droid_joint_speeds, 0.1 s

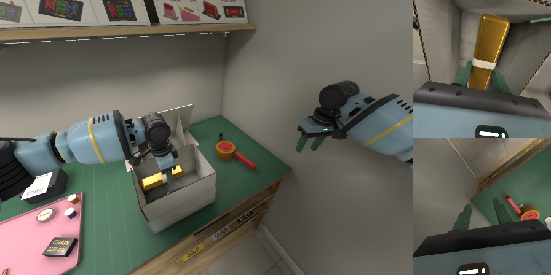R joints 85 53 -58 83 76 -104 21, 530 -400 245, 3 0 -100, -8 100 0, 50. L joints 99 28 -92 92 86 -85 -1, 495 116 173, 0 -1 -100, 90 43 -1, 45. Torso joints 491. Base. Camera 135 -5 627, 78 -4 -62, -6 -100 0

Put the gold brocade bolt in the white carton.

[0.06, 0.03, 0.03, 0.06, 0.02, -0.04, 0.02, 0.55, -0.26, -0.07, -0.24, -0.14, -0.28, 0.39, 0.00, 0.67, -0.016, 0.000, 0.000, 0.00]
